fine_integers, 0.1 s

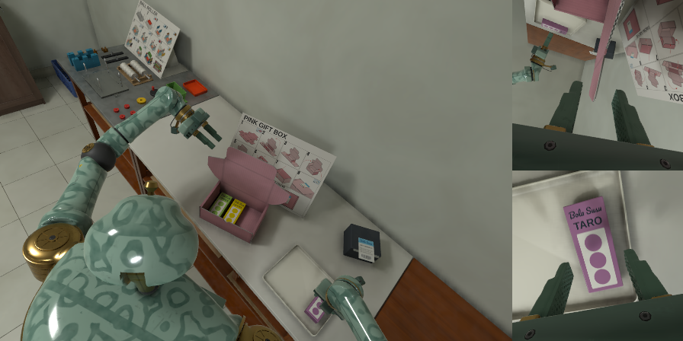R 372 -420 73, 18 -7 -98, -37 -93 0, 60. L 630 146 284, -4 -90 -44, 100 -3 -2, 36. Base. Camera 9 -158 981, 63 13 -76, 39 -90 17
37181,-42025,7331,30342,-5885,3016,6000,62975,14577,28418,15616,15349,-9908,3575,0,0,0

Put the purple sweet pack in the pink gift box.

37839,-42024,5233,30460,-5425,3038,5999,63020,14577,28384,15614,15353,-9914,3575,0,0,0
